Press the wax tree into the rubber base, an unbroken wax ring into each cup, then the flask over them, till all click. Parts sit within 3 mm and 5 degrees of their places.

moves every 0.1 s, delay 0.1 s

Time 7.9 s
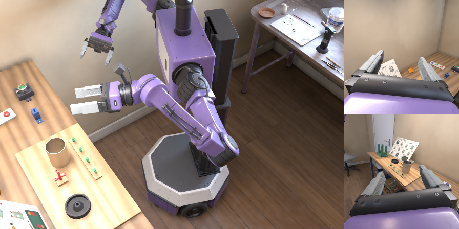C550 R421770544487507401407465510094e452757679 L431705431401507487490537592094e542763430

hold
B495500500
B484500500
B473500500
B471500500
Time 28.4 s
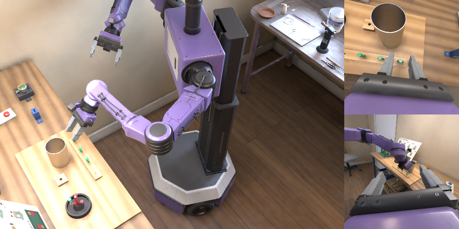C550 R431770547487507401407465510094e461757681 L401811479447576462442500582041e490762441

L500501499500501500500
hold
hold
L500508500500500500491
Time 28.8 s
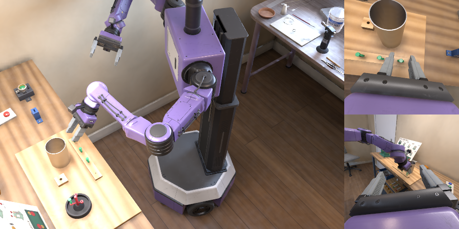C550 R431770547487507401407465510094e461757681 L401812479447576463443500582041e490763440

L500516500500499500500
L500522500
L500520500501499500500
L500513500
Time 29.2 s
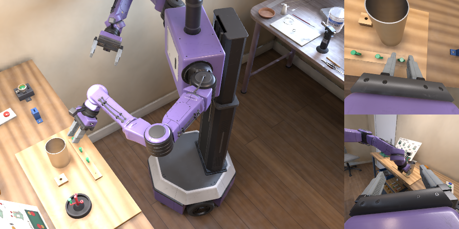C550 R431770547487507401407465510094e461757681 L401818479447576462442500582032e489765441

hold
hold
L500499500500500500484
hold
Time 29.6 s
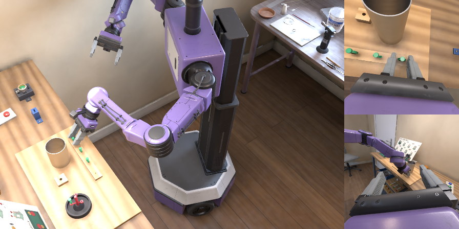C550 R431770547487507401407465510094e461757681 L401819479447576463442499582021e489766441

hold
hold
L500500501500500500493
L500500501500500500504
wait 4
L500490500
L501479499500499500500
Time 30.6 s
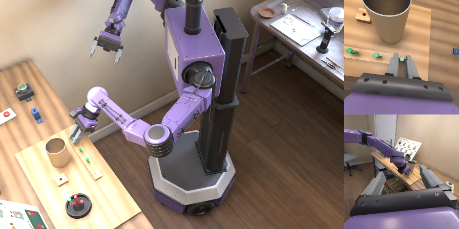C550 R431770546487507401407465510094e461757681 L401819479447576463442500581021e489766441

L502462493500495500500
L504452484500490500500
L507447470499484500500
L509450457499479499500
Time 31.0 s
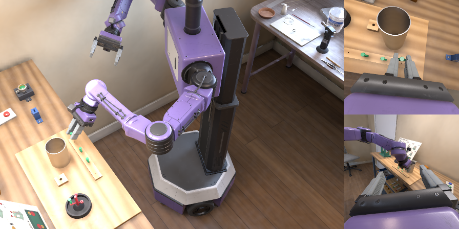C550 R431770547487507401407465510094e461757681 L402806476450576459437499577021e490761440

L512459445499476499500
L513467438499475499500e515486493
L514476433499475499500e516492492
L515483432499476499500
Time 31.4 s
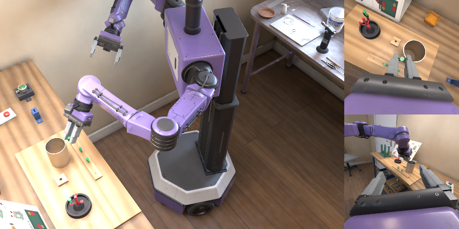C550 R431770547487507401407465510094e461757681 L406792457463576447418501557021e494753439

L515490430499476499500
L516497430499476499500
L515505431499476499500
L515514434499476499500
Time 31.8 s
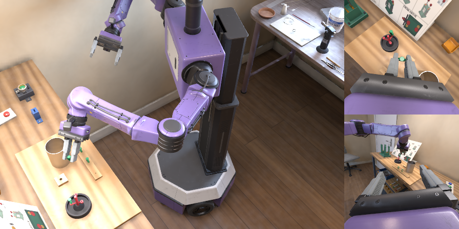C550 R431770547487507401407465510094e461757681 L412789430484576437404502528021e500752436

L513526444499479499500
L510536457499484500500
L506537475499491500500
L502530489499496500500
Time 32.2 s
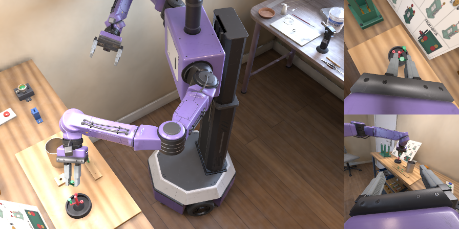C550 R431770546487507401407465510094e461757681 L416800413498576435400503506021e500756435

L500517498
L500508501
hold
L500500501
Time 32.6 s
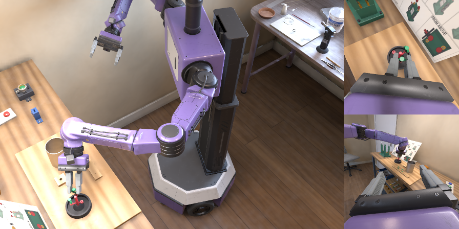C550 R431770547487507401407465510094e461757681 L416804413499576434400503505021e499758435

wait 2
L500501501
L500503501
L500507501
L500510500
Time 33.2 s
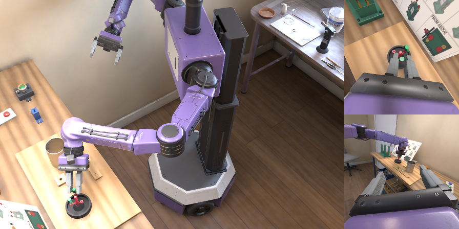C550 R431770547487507401407465510094e461757681 L416805413499576434400503506021e499758435

L499512499
L499512499
L499510499
hold
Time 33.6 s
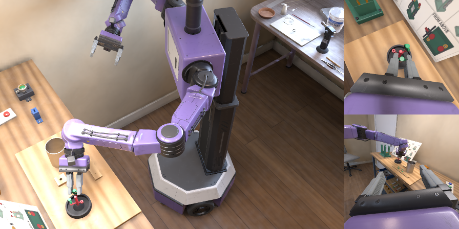C550 R431770547487507401407465510094e461757681 L416807413498575434400503505021e499759436

L500507499
L500502500
L500498500
L500495500
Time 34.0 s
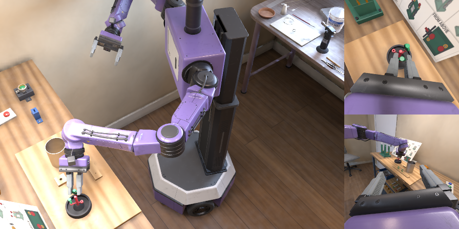C550 R431770547487507401407465510094e461757681 L416807413499575434400503505021e499759436

L500494500
hold
L501497501
hold
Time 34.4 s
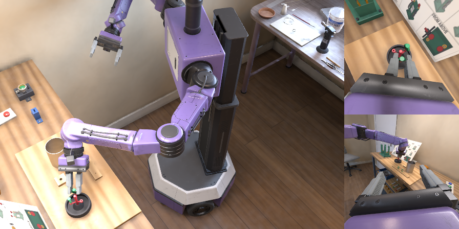C550 R431770547487507401407465510094e461757681 L416805413499576435400503506021e499758436

hold
L500503500
L500506500500500500510
L500506500
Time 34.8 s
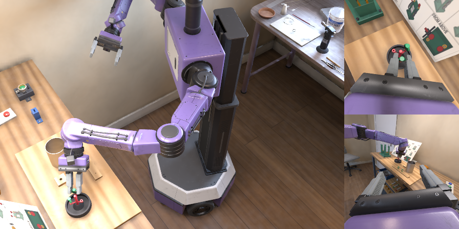C550 R431770547487507401407465510094e461757681 L416806413499576435400503506023e499758436

hold
hold
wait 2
L500491501
L500481501
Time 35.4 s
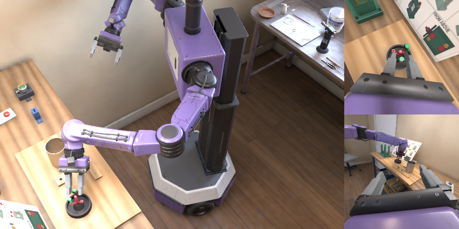C550 R431770547487507401407465510094e461757681 L416807413499576435400503506031e499758436

L500473507500504500500e506495498
L501472514500509501500e510495496
L502477524501516501500
L502483531501520501504
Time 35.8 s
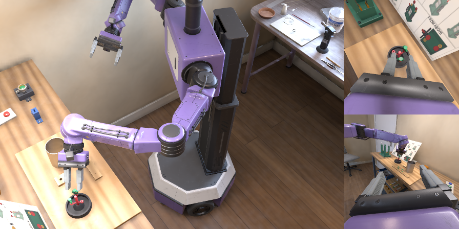C550 R431770547487507401407465510094e461757681 L416799416494576435401503512031e502756434

L502491537501523500500
L502497539500523500500
L502502540501523500500
L503505540501523500505
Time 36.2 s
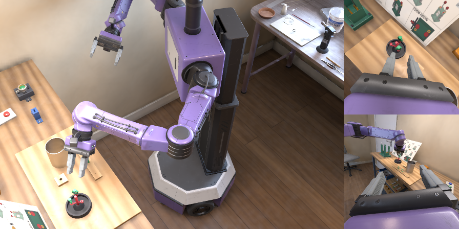C550 R431770547487507401407465510094e461757681 L417795429477576439408502538035e509756432

L503508541501524501500
L503510540501524501500
L503514539501524501500
L503518537501523500500
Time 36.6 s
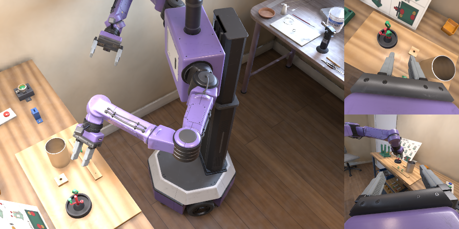C550 R431770547487507401407465510094e461757681 L418798443460576449422501563040e514758431

L502523532501521500500
L502527525501518500500
L501528515501512500500
L501526507
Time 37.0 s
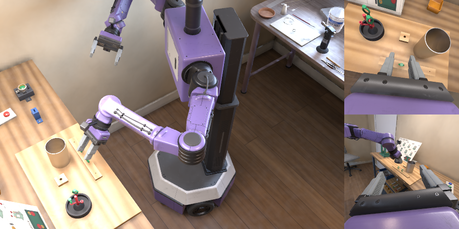C550 R431770547487507401407465510094e461757681 L418805453450576460438500578040e517761430

L500517502
hold
hold
hold
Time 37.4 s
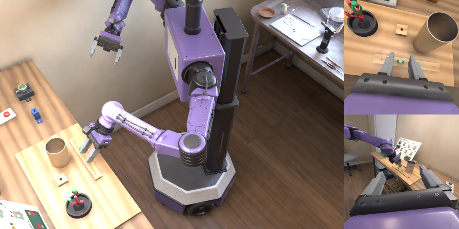C550 R431770547487507401407465510094e461757681 L418812455447577463442500582040e518762430

L501507500500499500492
L502515500
L502521501
L501520500
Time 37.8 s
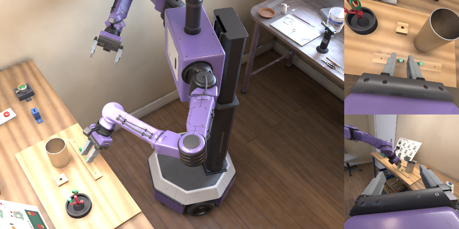C550 R431770547487507401407465510094e461757681 L419816455448577462442500581032e517763430

L500513500
hold
hold
L500499501501500500484
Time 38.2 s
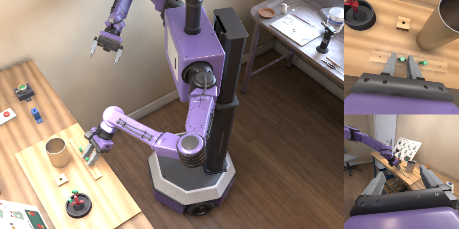C550 R431770547487507401407465510094e461757681 L419819455448577462442500581032e517764430

hold
hold
L500500500
L500500500500500500493
L500500500500500500504
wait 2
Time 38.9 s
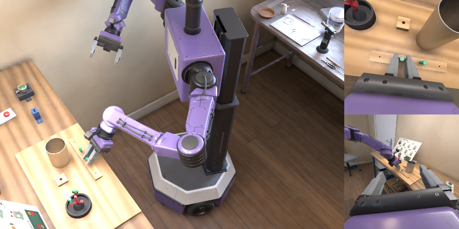C550 R431770547487507401407465510094e461757681 L419819455448577463442499581021e517764430

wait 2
L500491500
L500482499
L500470491499504501500
L501464480499509500500
L502463467499515500500
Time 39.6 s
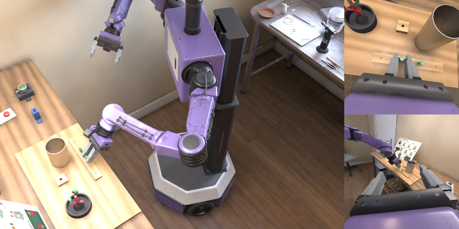C550 R431770547487507401407465510094e461757681 L419813453447577464443500582021e521762429

L502466457500520500500
L502472451500522500500
L502476448500523501500
L502481447499522501500
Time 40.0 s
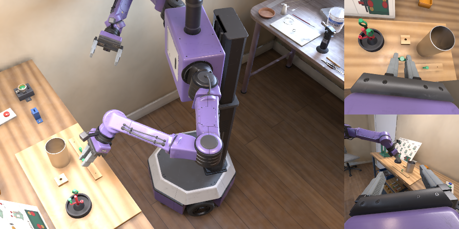C550 R431770547487507401407465510094e461757681 L419802441441577475461500592021e531762429

L503485445499522501500
L503490445499522500500
L504496445499522500500
L503506454499519501500
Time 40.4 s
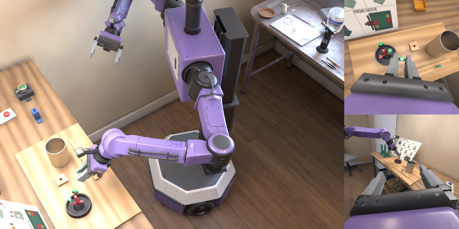C550 R431770547487507401407465510094e461757681 L421796420436576493490500599021e539763429

L502515464499514501500
L501521480
L501521491499503500500
L501515499
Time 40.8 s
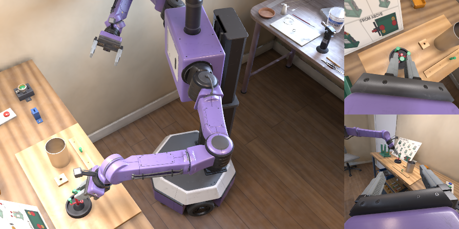C550 R431770546487507401407465510094e461757681 L421801408435576503505501600021e538763429

hold
hold
L500500500
hold
hold
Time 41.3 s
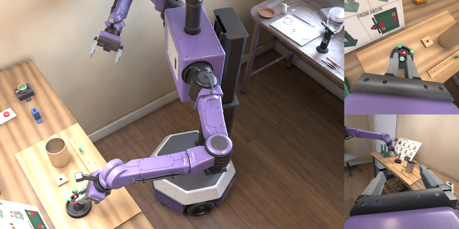C550 R431770547487507401407465510094e461757681 L421804408435576502506502600021e538763429

L499501500
L499503500
L499507500
L500510500
L500512499
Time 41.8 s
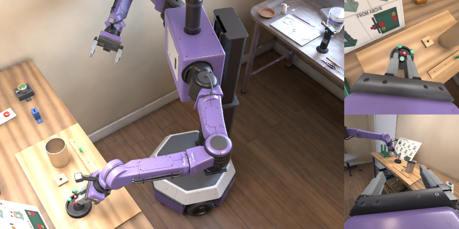C550 R431770547487507401407465510094e461757681 L421805408435576502506502600021e538763429

L499515499
L498511499
hold
L499507499
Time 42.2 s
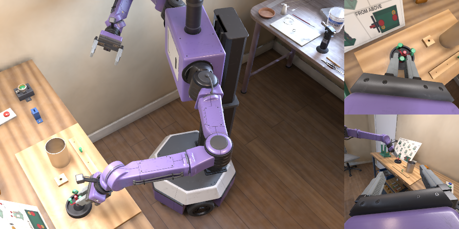C550 R431770547487507401407465510094e461757681 L421807408434575502506502600021e538763429

L500503499
L500499499
L500496500
L500495500
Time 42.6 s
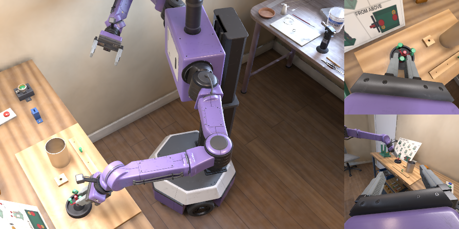C550 R431770547487507401407465510094e461757681 L421807408435576502506502600021e538763429

hold
hold
hold
L500499500
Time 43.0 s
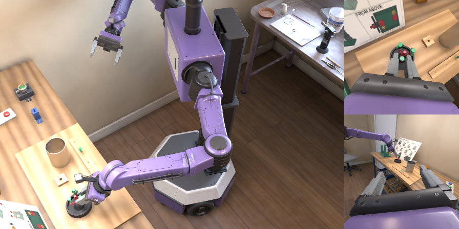C550 R431770547487507401407465510094e461757681 L421806408435576502506502600021e538763429

hold
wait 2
L501498500
hold
hold
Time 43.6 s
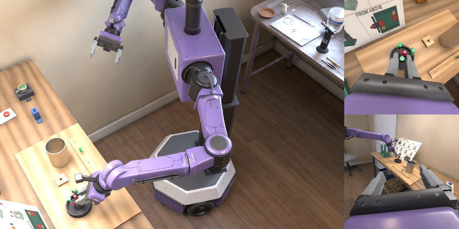C550 R431770546487507401407465510094e461757681 L421805407435576502506502600021e538763429

hold
L500503500
L500506500500500500510
hold
hold
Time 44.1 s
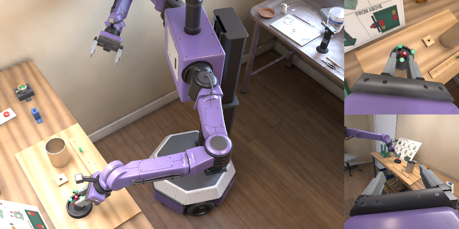C550 R431770547487507401407465510094e461757681 L421807407435576502506502600031e538763429

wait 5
L500501501
hold
hold
L500500500
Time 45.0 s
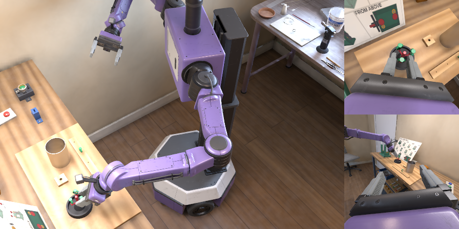C550 R431770547487507401407465510094e461757681 L421807408435576502506502600031e538763429

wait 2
L503492500
L504484500
L501472501
L492467504500499500505
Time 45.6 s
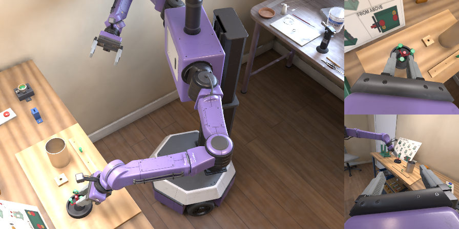C550 R431770546487507401407465510094e461757681 L422803407435576502505502600031e539763429

L474467508500497500500
L458472513500496500517
L446479519501495500500e452492500
L443483525501494501516e450494503
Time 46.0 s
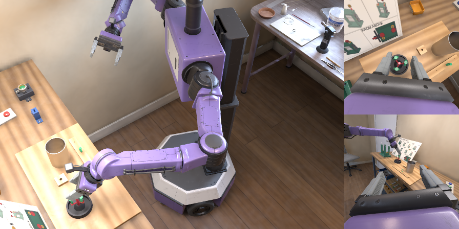C550 R431770547487507401407465510094e461757681 L411792411435576500502501600052e528760429

L447489532501494501500
L452491539500494501517
L461495547500494501500
L470497554500494501509
